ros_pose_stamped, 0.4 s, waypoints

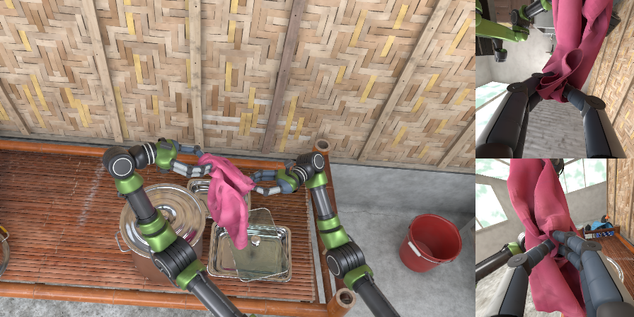R 556 289 673, -23 97 5, 96 24 -17, 0, tips 0 -5 146, 12 5 147, -12 6 147. L 506 430 829, -16 -98 -12, 99 -17 0, 0, tips 0 8 145, 12 -8 148, -12 -8 149. Camera -176 384 1783, 60 -3 -80, 4 -100 7
right_pose: {position: {x: 0.5557, y: 0.2888, z: 0.6726}, orientation: {x: -0.472, y: -0.504, z: -0.397, w: 0.605}}
right_gripper: {position: 0.0000}
right_thumb: {thumb_x: 0.0000, thumb_y: -0.0049, thumb_z: 0.1458}
right_index: {index_x: 0.0115, index_y: 0.0052, index_z: 0.1468}
right_middle: {middle_x: -0.0115, middle_y: 0.0056, middle_z: 0.1474}
left_pose: {position: {x: 0.5060, y: 0.4300, z: 0.8290}, orientation: {x: 0.572, y: 0.482, z: -0.506, w: 0.430}}
left_gripper: {position: 0.0000}
left_thumb: {thumb_x: 0.0000, thumb_y: 0.0077, thumb_z: 0.1449}
left_index: {index_x: 0.0115, index_y: -0.0079, index_z: 0.1481}
left_middle: {middle_x: -0.0115, middle_y: -0.0080, middle_z: 0.1485}

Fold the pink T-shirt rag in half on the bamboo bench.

right_pose: {position: {x: 0.5599, y: 0.2572, z: 0.7284}, orientation: {x: -0.496, y: -0.529, z: -0.419, w: 0.546}}
right_thumb: {thumb_x: 0.0000, thumb_y: 0.0255, thumb_z: 0.1257}
right_index: {index_x: 0.0115, index_y: -0.0178, index_z: 0.1338}
right_middle: {middle_x: -0.0115, middle_y: -0.0200, middle_z: 0.1329}
left_pose: {position: {x: 0.5136, y: 0.4521, z: 0.8107}, orientation: {x: 0.528, y: 0.518, z: -0.480, w: 0.472}}
left_thumb: {thumb_x: 0.0000, thumb_y: -0.0220, thumb_z: 0.1265}
left_index: {index_x: 0.0115, index_y: 0.0181, index_z: 0.1339}
left_middle: {middle_x: -0.0115, middle_y: 0.0195, middle_z: 0.1332}
